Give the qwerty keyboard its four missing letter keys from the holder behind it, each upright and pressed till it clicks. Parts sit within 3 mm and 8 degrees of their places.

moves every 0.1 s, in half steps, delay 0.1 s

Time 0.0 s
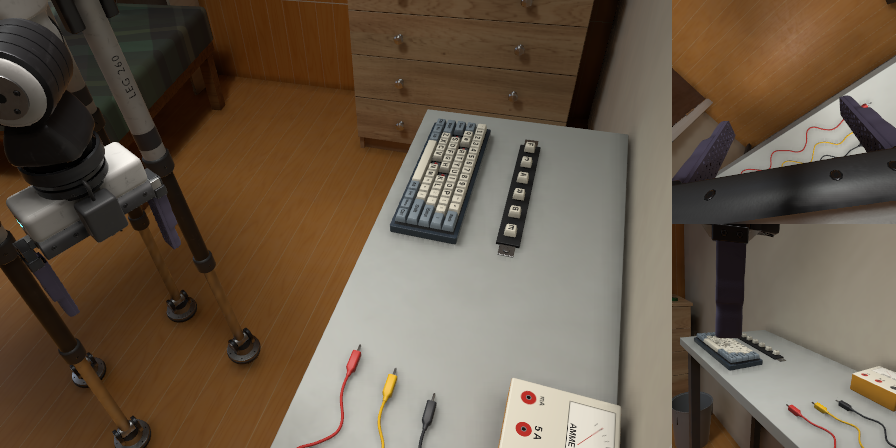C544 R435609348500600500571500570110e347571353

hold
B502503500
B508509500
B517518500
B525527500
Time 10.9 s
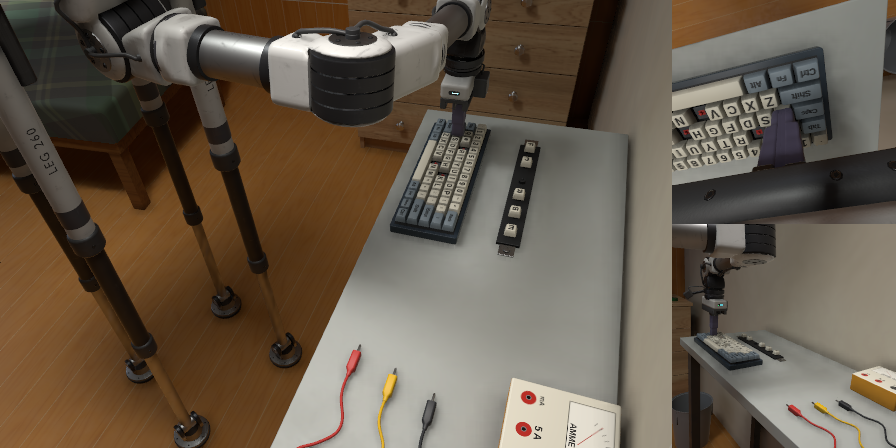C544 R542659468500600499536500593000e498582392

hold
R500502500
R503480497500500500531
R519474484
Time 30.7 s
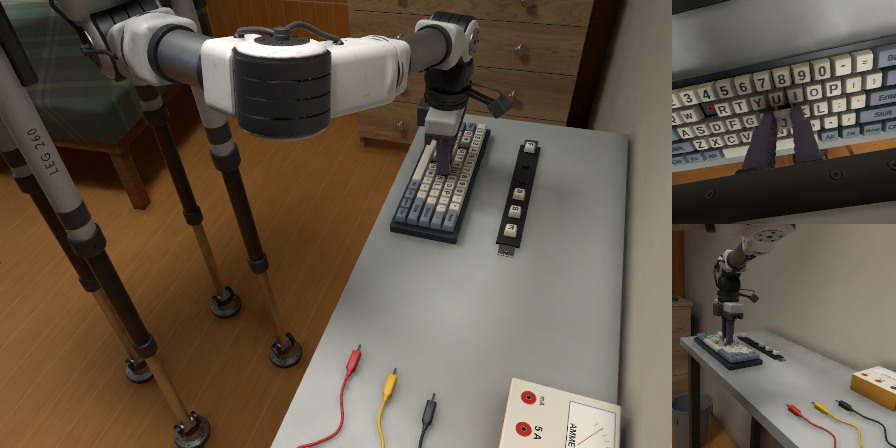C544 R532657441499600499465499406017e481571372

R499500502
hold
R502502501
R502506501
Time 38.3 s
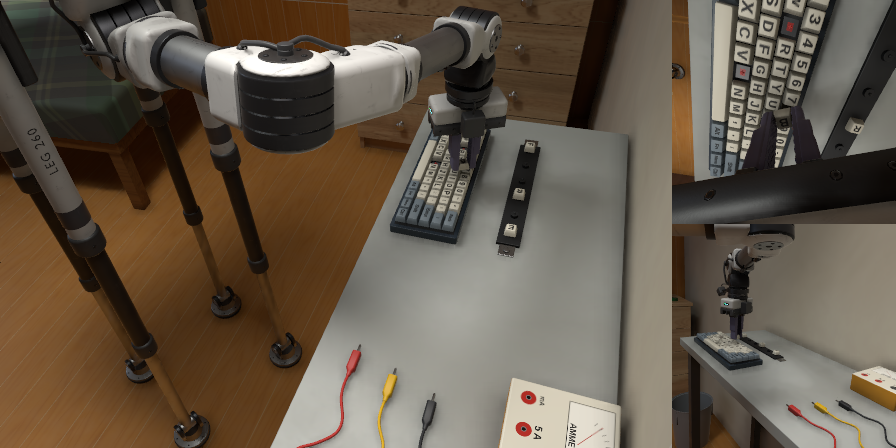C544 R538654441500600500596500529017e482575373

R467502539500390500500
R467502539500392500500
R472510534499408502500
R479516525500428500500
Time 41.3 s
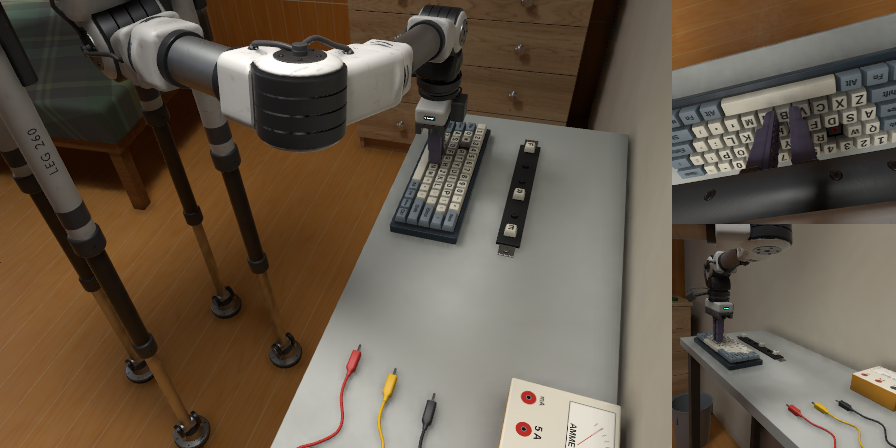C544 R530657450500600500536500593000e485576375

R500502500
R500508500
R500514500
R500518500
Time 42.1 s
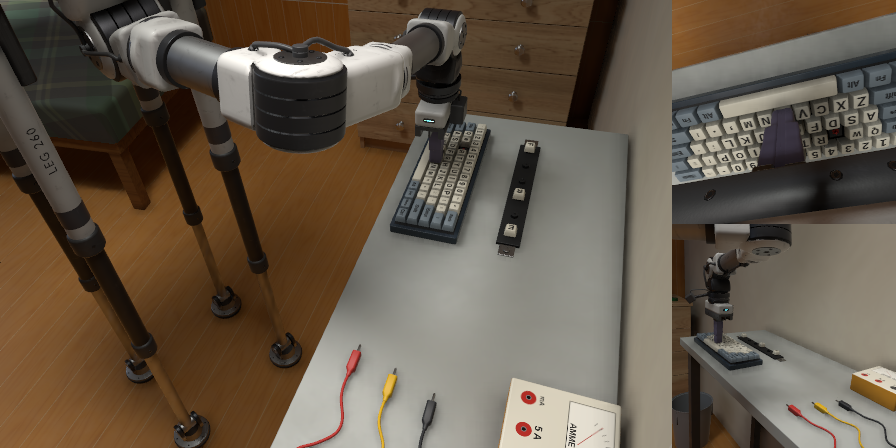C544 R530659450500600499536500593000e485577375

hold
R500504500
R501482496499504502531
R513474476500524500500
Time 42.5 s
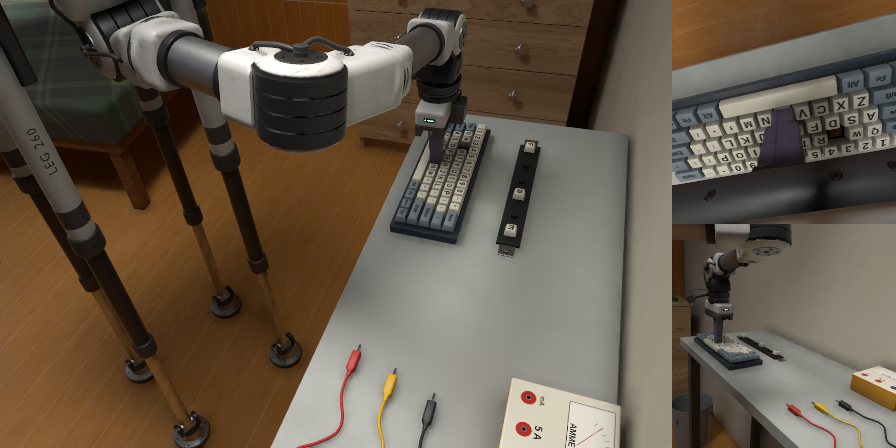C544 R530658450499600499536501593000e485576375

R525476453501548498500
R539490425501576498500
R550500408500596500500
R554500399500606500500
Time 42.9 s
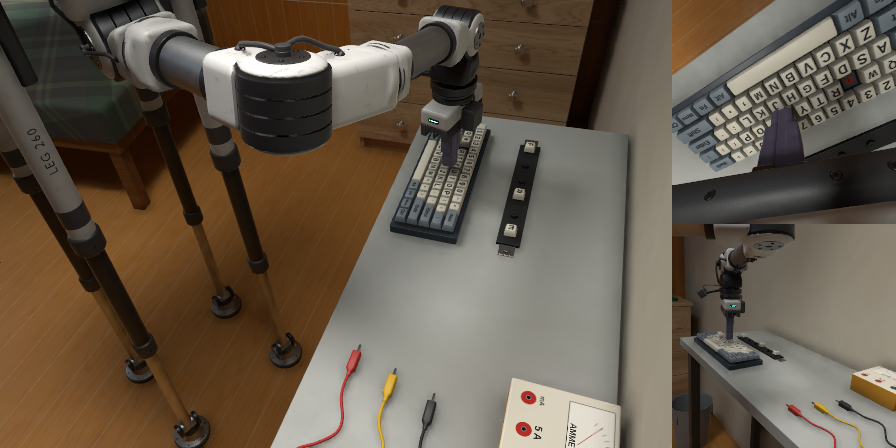C544 R537655437500600499575500566000e480575370

R555500397500606500500
R554500399500606500500
R554502400500604500500
R547508415501590498500e490512491
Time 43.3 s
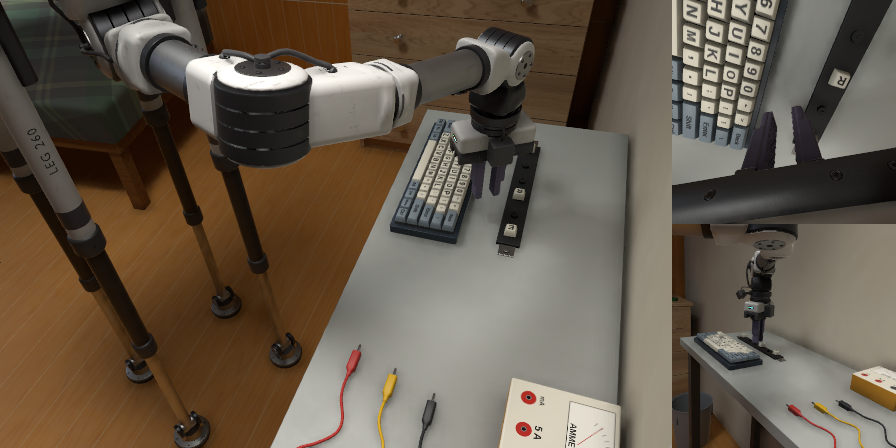C544 R549655416499600500600501498031e476575367

R536512433501570498500e495516495
R521512462500540500500e497510497
Re500504500
hold
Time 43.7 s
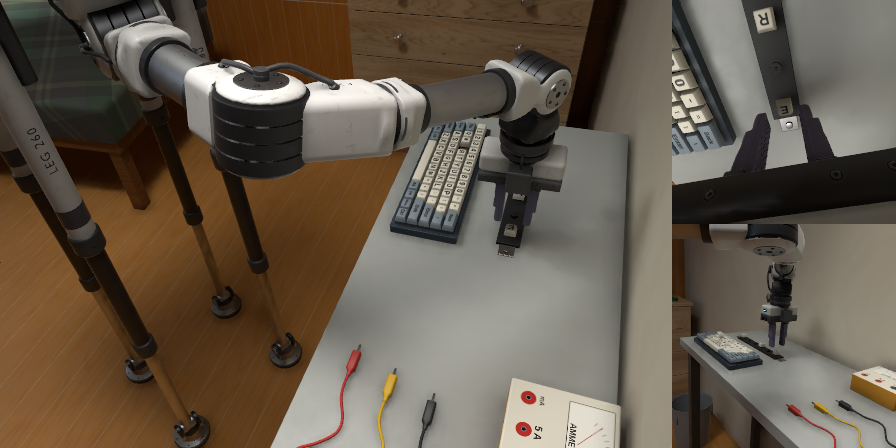C544 R554657407499600500594501466031e476577367

hold
hold
R500514500498502499500
R498526499498506499500
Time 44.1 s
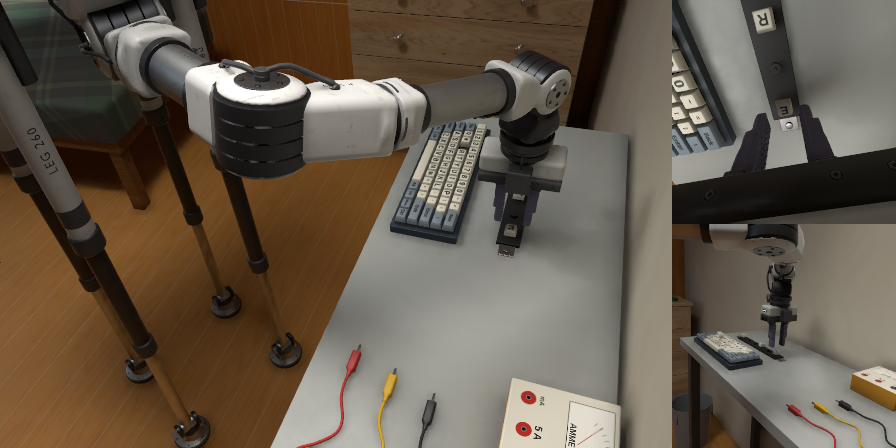C544 R554658407500600500594500466031e476578367

R498532499
R500528500
R500520500
R500510500500500500479
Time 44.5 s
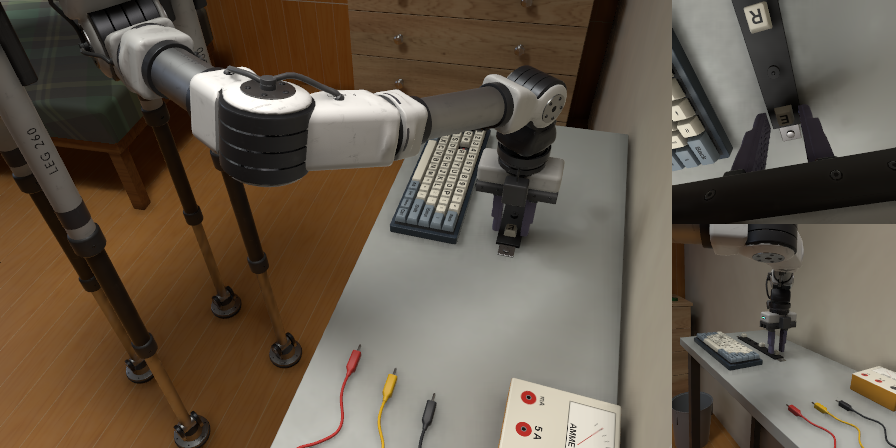C544 R553664407500600499593500464031e476580367

hold
R500500500
hold
hold
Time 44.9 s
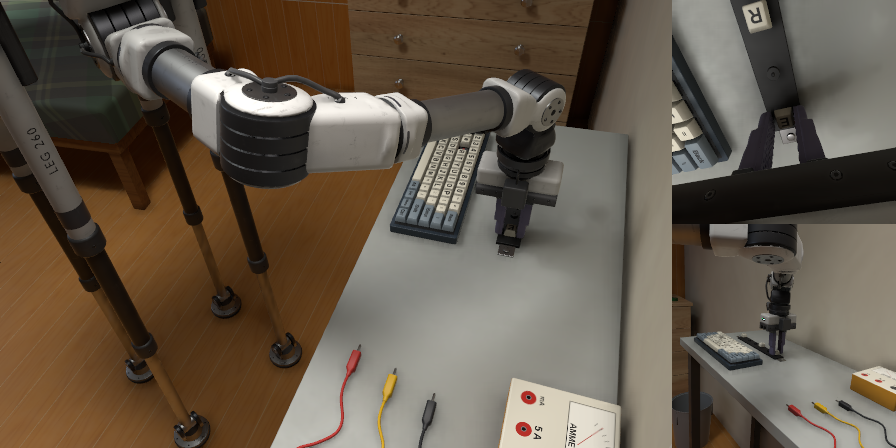C544 R553664407500600499593500464017e476580367

hold
R500498500
R500480500
R498462506500496500500
R495454528500476500500
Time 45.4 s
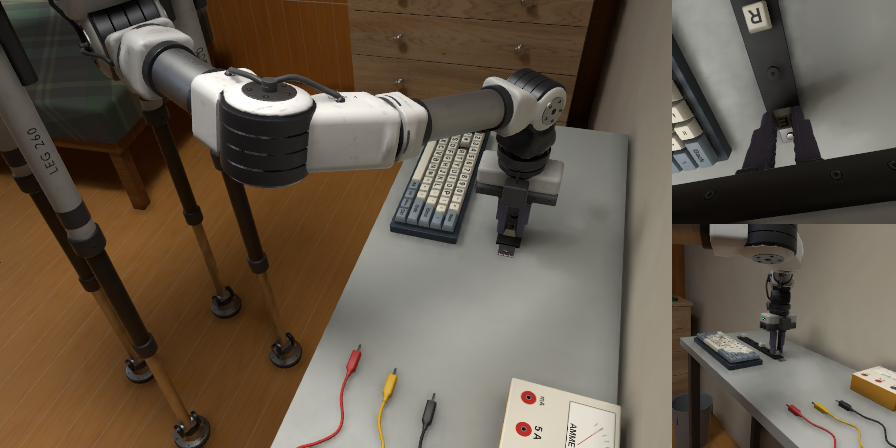C544 R554661407500600499593500464017e476579367

R489460557500450500500
R486476590500422500500
R481492611500402500500
R480500623499392502500
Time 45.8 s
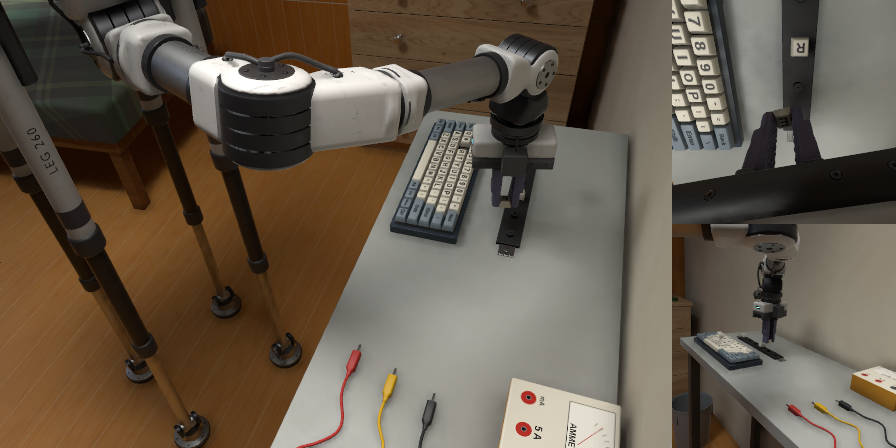C544 R551655420500600499600500503017e480576370

R477500624499392502500
R477500624500392500500
R479502619502394501500
R483510603502408501500
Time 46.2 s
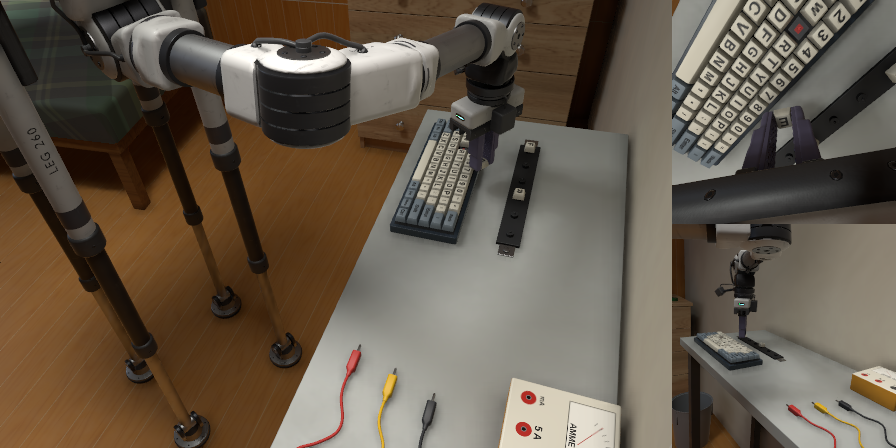C544 R546655445500600499571500571017e489577380

R487518579500430500500
R492516545500460500500
hold
hold
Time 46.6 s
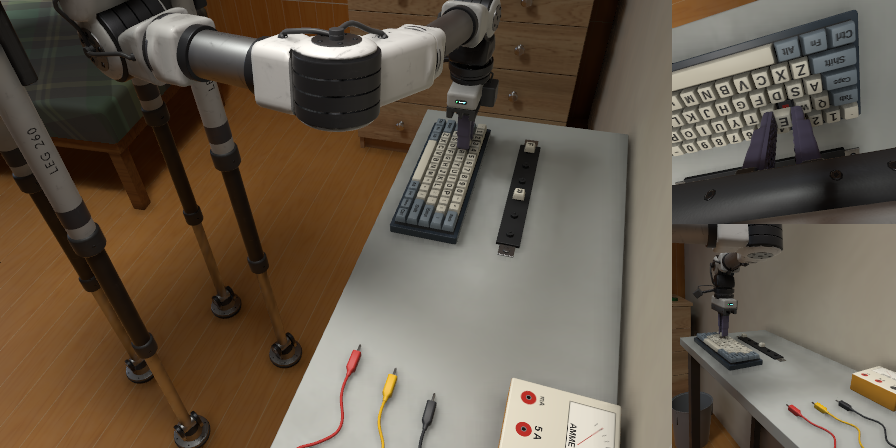C544 R544657459500600499536501593017e494579386

hold
R500500500500500500500
hold
R500504500
R500508500
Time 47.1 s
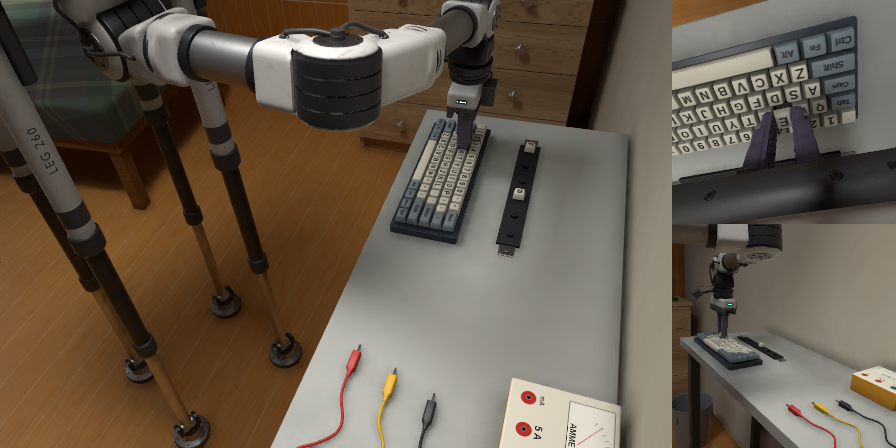C544 R544657459500600499535501594017e494579386

R500508500
R500506500500500500510
R500504500500500500505
hold
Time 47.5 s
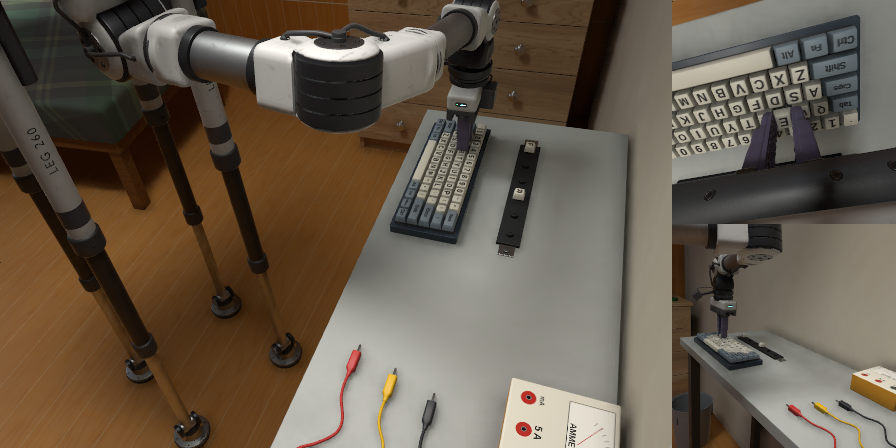C544 R544659459500600499535501594017e494579386

hold
hold
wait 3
R500496500
R500492500500500500478
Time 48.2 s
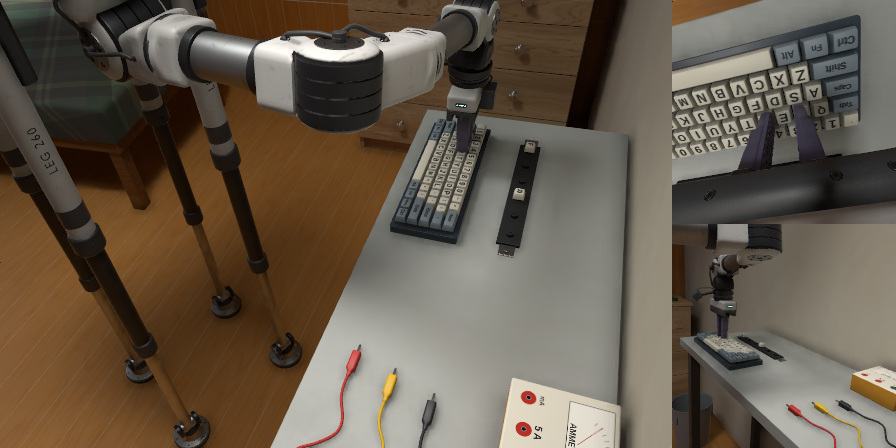C544 R544659459500600499535501594022e494579386

R500492500
hold
hold
hold
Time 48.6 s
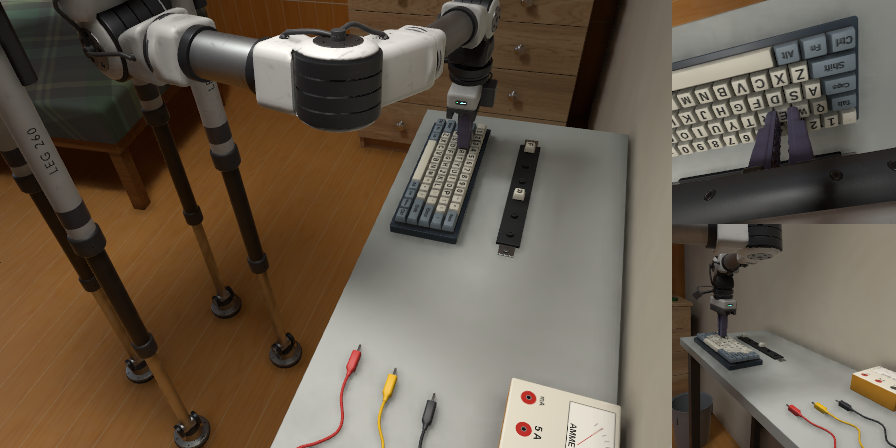C544 R544658459500600499535501594000e494579386

hold
hold
R500506500
R500514500
R500520500
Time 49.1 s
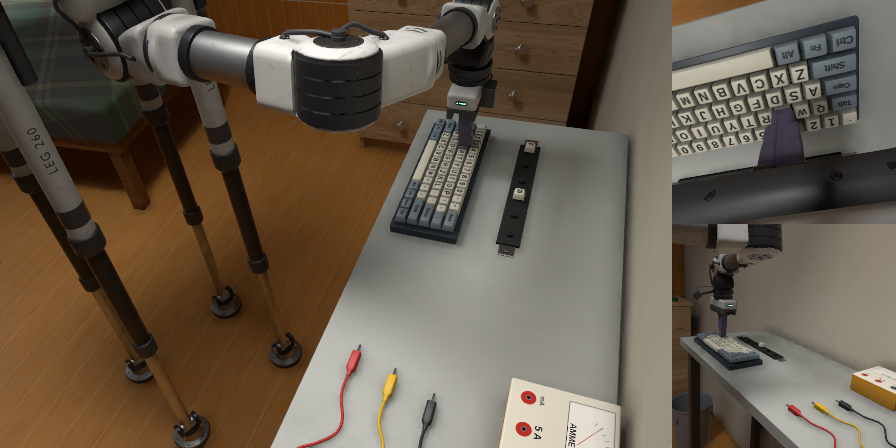C544 R544659459500600499535501594000e494579386

R500522500
R500526500
R500528500
hold
hold
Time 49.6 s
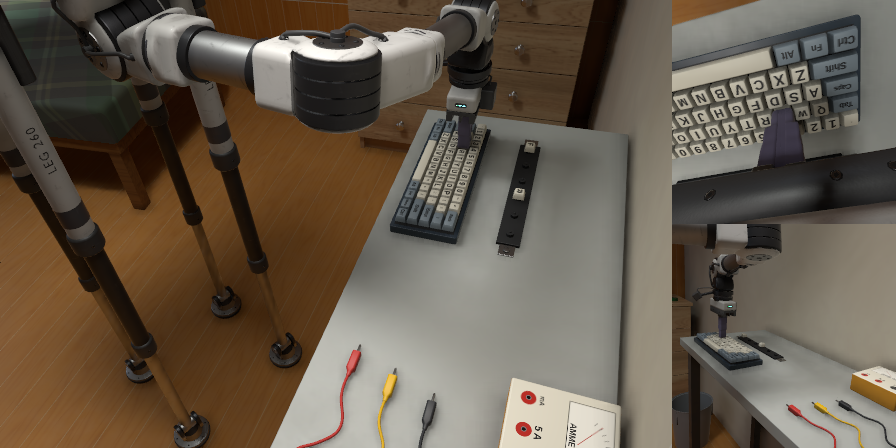C544 R544659459500600499535500593000e494580386

hold
R500502500
R498478499499500502540
R490458497500500500540
R480442497500500500540
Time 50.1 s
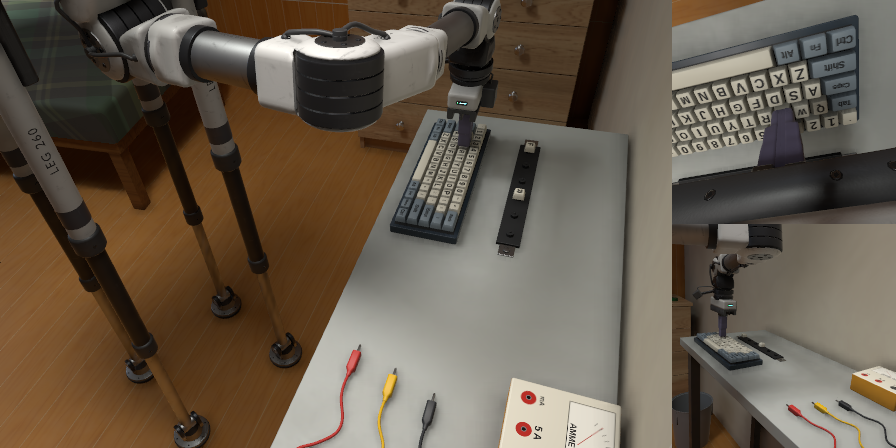C544 R543655459500600499535501594000e494577385

R471430494500500500540
R464420495500500500540
R460412494500500500540
R460414494500500500534
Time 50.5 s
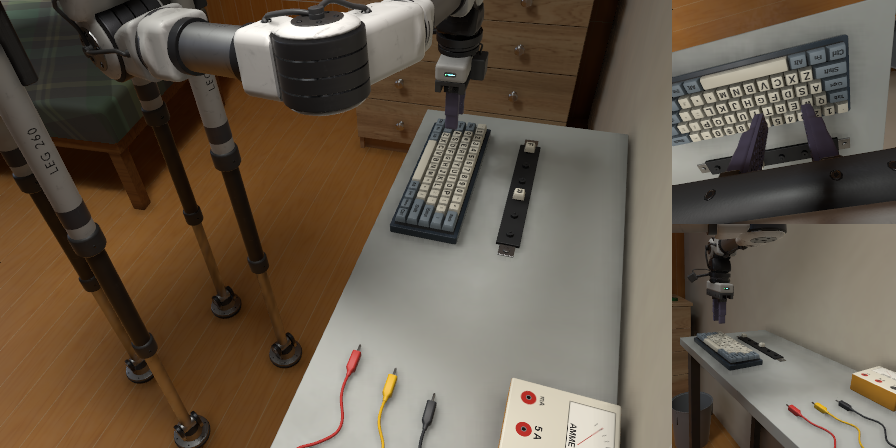C544 R537640457500600499536500593051e489568381

R467426493
R472444495
R484468498499500502500
hold
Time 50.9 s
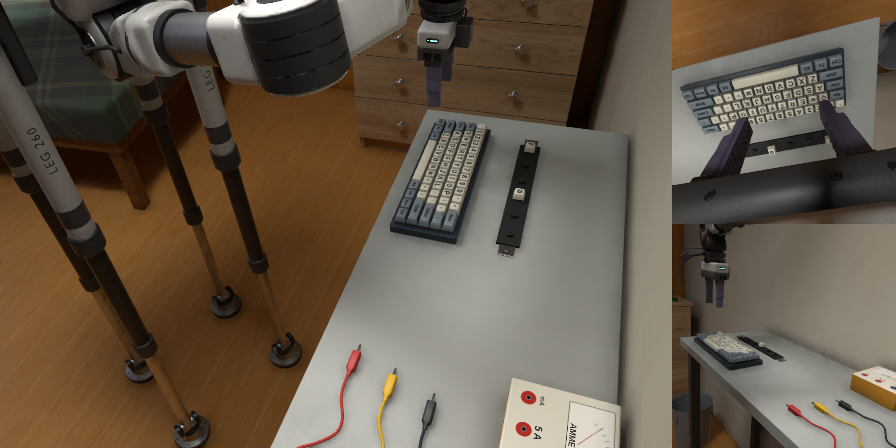C544 R531627456500600499536500593071e485562379

hold
hold
hold
hold
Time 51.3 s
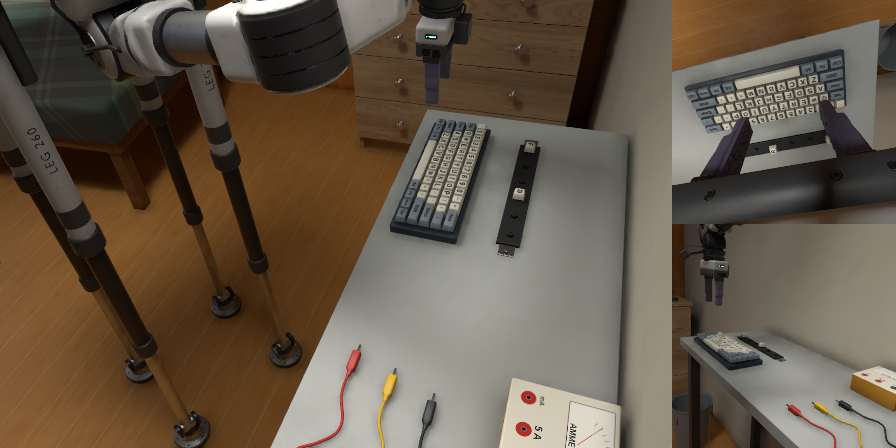C544 R531627456500600499536501593071e485562379

hold
hold
hold
hold
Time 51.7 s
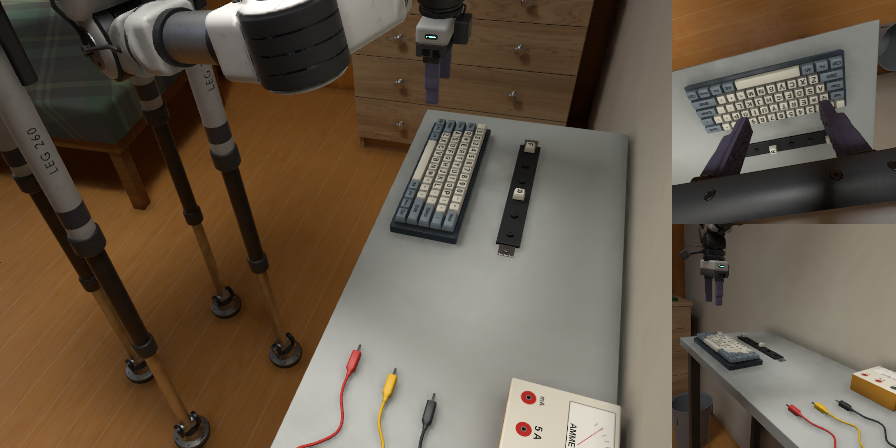C544 R531627456500600499536501593071e485562379

hold
hold
hold
hold
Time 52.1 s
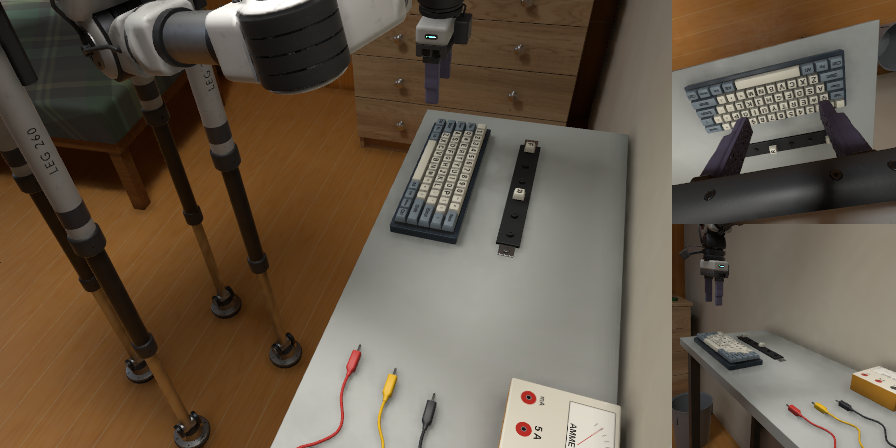C544 R531627456500600499536501593071e485562379

done
